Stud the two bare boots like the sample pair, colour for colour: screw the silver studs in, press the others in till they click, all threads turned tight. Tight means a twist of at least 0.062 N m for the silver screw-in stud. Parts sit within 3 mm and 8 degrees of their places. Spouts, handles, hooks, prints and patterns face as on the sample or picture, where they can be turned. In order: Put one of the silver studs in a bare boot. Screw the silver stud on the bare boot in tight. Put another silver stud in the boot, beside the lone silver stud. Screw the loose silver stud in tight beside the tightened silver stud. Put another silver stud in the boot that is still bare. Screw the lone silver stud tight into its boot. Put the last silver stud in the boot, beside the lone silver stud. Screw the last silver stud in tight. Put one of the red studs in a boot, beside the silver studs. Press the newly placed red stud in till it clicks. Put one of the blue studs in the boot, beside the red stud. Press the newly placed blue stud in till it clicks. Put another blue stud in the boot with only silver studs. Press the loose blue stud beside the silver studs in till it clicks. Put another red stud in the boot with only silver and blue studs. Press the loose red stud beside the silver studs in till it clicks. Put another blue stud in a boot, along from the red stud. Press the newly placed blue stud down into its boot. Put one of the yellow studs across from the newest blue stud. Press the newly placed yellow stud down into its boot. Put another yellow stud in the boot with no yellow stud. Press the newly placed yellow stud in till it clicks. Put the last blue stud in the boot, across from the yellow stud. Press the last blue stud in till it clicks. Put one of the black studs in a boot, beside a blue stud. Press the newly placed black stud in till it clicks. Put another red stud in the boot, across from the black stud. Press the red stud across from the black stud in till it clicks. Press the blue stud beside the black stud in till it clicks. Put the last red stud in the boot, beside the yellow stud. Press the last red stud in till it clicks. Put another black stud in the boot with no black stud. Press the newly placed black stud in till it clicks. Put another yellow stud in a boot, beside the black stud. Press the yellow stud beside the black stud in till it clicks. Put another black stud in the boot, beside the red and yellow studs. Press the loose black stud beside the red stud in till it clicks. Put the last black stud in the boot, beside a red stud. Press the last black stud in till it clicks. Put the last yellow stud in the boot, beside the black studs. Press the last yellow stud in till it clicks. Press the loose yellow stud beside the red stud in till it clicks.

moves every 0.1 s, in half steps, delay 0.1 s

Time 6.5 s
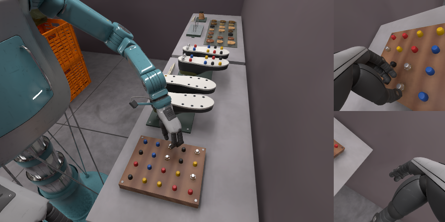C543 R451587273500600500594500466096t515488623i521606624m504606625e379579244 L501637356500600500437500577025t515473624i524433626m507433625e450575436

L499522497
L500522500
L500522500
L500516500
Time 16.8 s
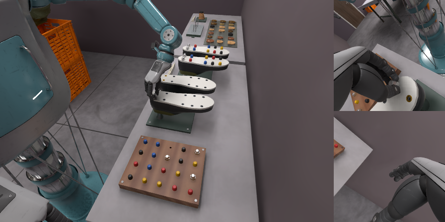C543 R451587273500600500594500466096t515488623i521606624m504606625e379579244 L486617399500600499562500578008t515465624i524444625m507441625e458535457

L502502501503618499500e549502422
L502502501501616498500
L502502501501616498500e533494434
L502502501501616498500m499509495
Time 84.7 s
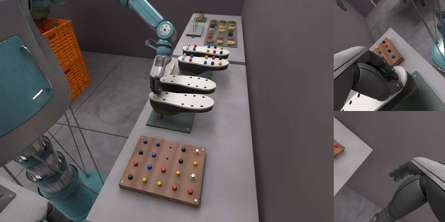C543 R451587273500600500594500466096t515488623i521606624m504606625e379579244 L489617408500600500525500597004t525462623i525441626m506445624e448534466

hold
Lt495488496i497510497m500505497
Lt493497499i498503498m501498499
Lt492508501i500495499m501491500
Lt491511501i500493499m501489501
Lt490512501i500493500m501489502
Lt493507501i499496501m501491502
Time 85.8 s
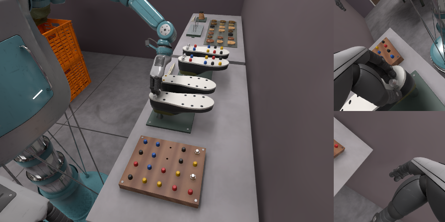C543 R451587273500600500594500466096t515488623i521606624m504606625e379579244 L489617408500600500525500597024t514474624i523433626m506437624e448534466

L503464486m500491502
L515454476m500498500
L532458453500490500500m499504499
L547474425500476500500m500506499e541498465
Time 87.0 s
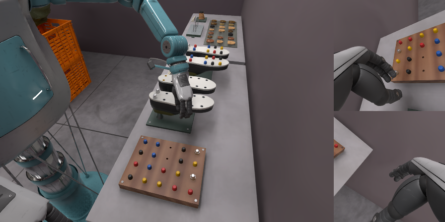C543 R451587273500600500594500466096t515488623i521606624m504606625e379579244 L512616371499600501458499591026t515473624i523433626m507433626e467534444

L548562423499444497500
L545572429499448497500
L539574439499458497500
L525568461499474497500
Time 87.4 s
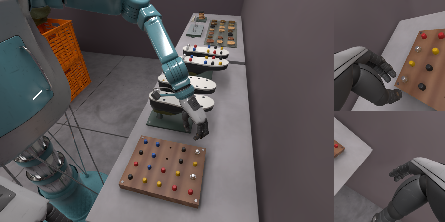C543 R451587273500600500594500466096t515488623i521606624m504606625e379579244 L522629355499600500427499568026t515473624i523433626m507433626e472545426

L513558480
L506546494
L503534499500500500500
L502518501
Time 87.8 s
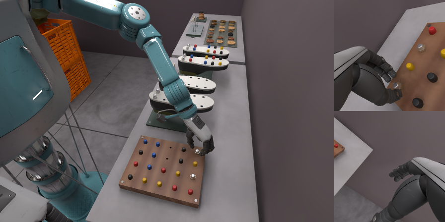C543 R451587273500600500594500466096t515488623i521606624m504606625e379579244 L526641349500600500420500560026t515473624i523433626m507433626e471555414

hold
hold
hold
L499502502t500495500i500506500m500506500
L499504502
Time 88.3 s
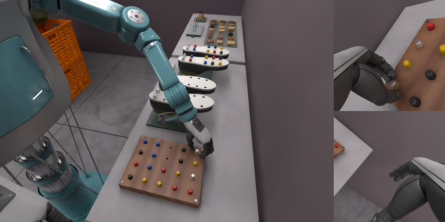C543 R451587273500600500594500466096t515488623i521606624m504606625e379579244 L526643350500600500420500560026t515473624i523433626m507433626e471556414

Li500506500m500506500
Lt500496500i500507500m500506500
Lt500496500i500507500m500506500
Lt500501500m500506499
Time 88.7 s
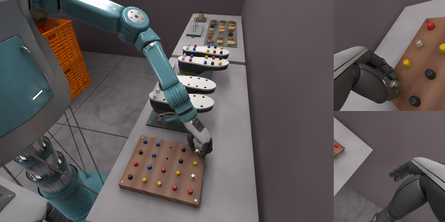C543 R451587273500600500594500466096t515488623i521606624m504606625e379579244 L526643350500600500420500560014t515469624i524439626m507440626e471556414

Lt500496499i500503499m499502499
Lt501490497i499505497m499503497
Lt502485496i499507497m499505497
Lt502486496
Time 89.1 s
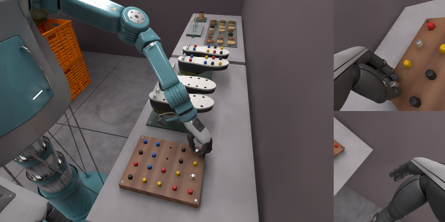C543 R451587273500600500594500466096t515488623i521606624m504606625e379579244 L526643350500600500420500560011t515468624i524442626m506443625e471556414

Li498508497m500505498
hold
L500498500i498509497
L500494500
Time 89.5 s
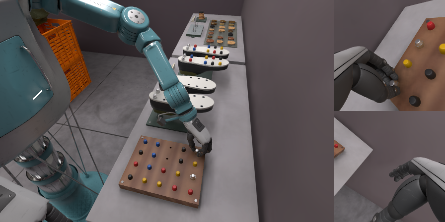C543 R451587273500600500594500466096t515488623i521606624m504606625e379579244 L526643350500600500420500560009t515467624i524442626m506443625e471556414

L500490500
L500488500
L500492500
L500496500
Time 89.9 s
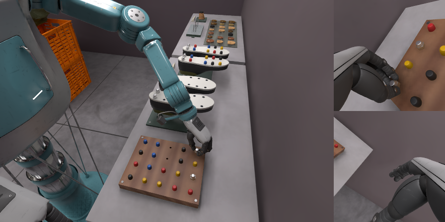C543 R451587273500600500594500466096t515488623i521606624m504606625e379579244 L526641350500600500420500560009t515467624i525442626m506443625e471555415

hold
hold
hold
L499488502500482500500
L496472507500464500500e500496516
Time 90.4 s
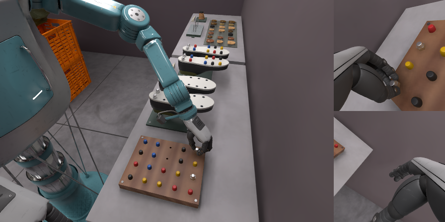C543 R451587273500600500594500466096t515488623i521606624m504606625e379579244 L526641350500600500420500560009t515467624i525442626m506443625e471555415

L492448519500450500500e502484530
L490426531500444500500
L483418550500438500500
L478418563500434500500
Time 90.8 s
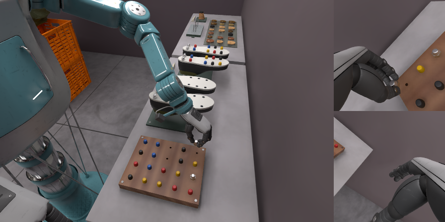C543 R451587273500600500594500466096t515488623i521606624m504606625e379579244 L524631353500600500405500531009t515467624i525442626m506443625e471552421

L473424572502430501500
L471432580502428501500e497474535
L467442587502424501500e496478534
L464450592501420503500e494482533
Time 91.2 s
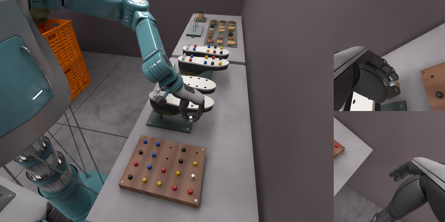C543 R451587273500600500594500466096t515488623i521606624m504606625e379579244 L519615368501600500402501481009t515467624i525442626m506443625e470547431

L463460596501420503500t503487496m500504499
L463468598501420503500
L462478600501420503500
L461484602501420503500
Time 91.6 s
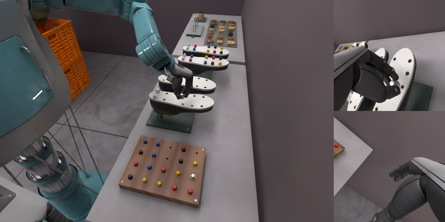C543 R451587273500600500594500466096t515488623i521606624m504606625e379579244 L511606388501600499428500431009t515467624i525442626m506443625e468545438

L459492603501420503500
L459500603501422503500e475494543
L461512604501428503500e471492546
L462520600501432503500e469494545
